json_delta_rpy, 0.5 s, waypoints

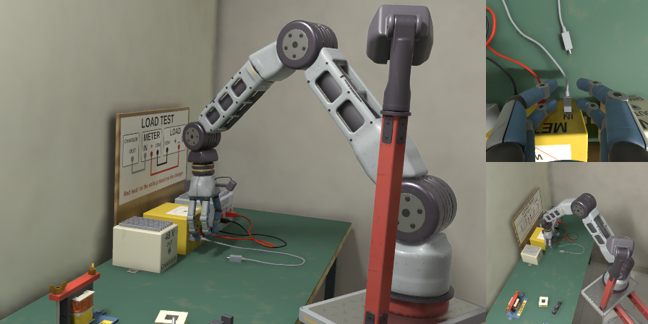R 842 143 69, -8 -5 -100, -55 84 1, 28, tips 18 -22 147, 18 23 147, -18 23 147, -18 -23 147. Base. Camera -388 990 492, 78 -61 -16, -61 -79 6

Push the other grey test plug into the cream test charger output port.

{"arm": {"position": {"x": -71.4, "y": -50.5, "z": 6.2}, "rotation": {"roll": 2.5, "pitch": -3.7, "yaw": 12.2}, "grip": 0.22, "thumb": {"thumb_x": 0.0, "thumb_y": 0.1, "thumb_z": 0.1}, "index": {"index_x": 0.0, "index_y": -0.2, "index_z": 0.1}, "middle": {"middle_x": 0.0, "middle_y": -0.9, "middle_z": -0.4}, "ring": {"ring_x": 0.0, "ring_y": 1.8, "ring_z": -0.1}}}
